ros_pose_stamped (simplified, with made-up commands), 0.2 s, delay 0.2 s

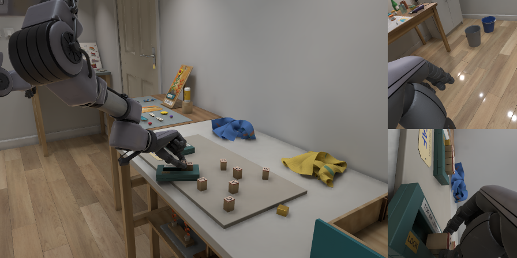R 198 -405 59, 37 -64 -68, 92 32 20, 9, tips 14 27 124, 21 57 126, 5 45 63, -12 42 56, -28 40 51. L 319 349 175, 29 9 -95, 44 -90 5, 96, tips 15 12 123, 26 -105 124, 5 -106 125, -16 -106 122, -40 -102 103. Base. Camera -553 -830 458, 84 44 -32, 46 -89 0
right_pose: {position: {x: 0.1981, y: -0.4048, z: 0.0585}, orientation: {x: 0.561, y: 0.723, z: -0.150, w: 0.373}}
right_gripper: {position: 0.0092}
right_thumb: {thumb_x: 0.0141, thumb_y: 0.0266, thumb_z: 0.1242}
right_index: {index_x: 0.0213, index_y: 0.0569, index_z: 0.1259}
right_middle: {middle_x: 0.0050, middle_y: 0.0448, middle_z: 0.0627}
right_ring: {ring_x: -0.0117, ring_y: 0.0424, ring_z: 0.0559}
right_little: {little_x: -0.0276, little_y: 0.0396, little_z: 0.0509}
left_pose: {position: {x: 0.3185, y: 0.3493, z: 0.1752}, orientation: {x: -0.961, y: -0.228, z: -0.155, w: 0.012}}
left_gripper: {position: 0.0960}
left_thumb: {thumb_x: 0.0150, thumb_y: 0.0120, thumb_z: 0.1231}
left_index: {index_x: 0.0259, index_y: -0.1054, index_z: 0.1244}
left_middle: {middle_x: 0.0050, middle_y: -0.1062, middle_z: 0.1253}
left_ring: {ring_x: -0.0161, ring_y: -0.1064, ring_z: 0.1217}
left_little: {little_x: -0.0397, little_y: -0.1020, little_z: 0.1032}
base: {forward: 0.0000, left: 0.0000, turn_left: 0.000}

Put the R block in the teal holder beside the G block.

right_pose: {position: {x: 0.1979, y: -0.4073, z: 0.0559}, orientation: {x: 0.565, y: 0.720, z: -0.141, w: 0.377}}
right_gripper: {position: 0.0000}
right_thumb: {thumb_x: 0.0193, thumb_y: 0.0479, thumb_z: 0.1181}
right_index: {index_x: 0.0193, index_y: 0.0369, index_z: 0.1169}
right_ring: {ring_x: -0.0116, ring_y: 0.0419, ring_z: 0.0561}
right_little: {little_x: -0.0274, little_y: 0.0397, little_z: 0.0509}
left_pose: {position: {x: 0.3188, y: 0.3493, z: 0.1753}, orientation: {x: -0.961, y: -0.228, z: -0.155, w: 0.012}}
base: {forward: 0.0000, left: 0.0001, turn_left: 0.000}
